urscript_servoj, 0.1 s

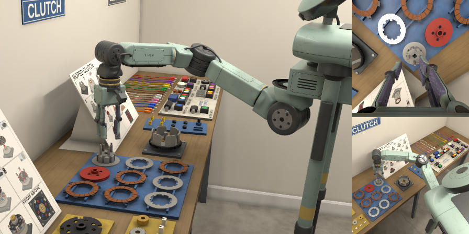R joints 10 111 -88 78 -69 96 -85, 717 298 932, -1 0 -100, 43 90 -1, 41. Torso joints 582. Base. Camera -13 1371 1426, 40 -86 -32, -89 -44 6
servoj([0.1765, 1.9383, -1.5415, 1.3678, -1.2112, 1.6754, -1.4777])
rq_move(167)
set_torso([0.582])
set_base([0.000, 0.000, 0.0000])

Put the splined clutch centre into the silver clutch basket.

servoj([0.1460, 1.9283, -1.5596, 1.3365, -1.2280, 1.6597, -1.4509])
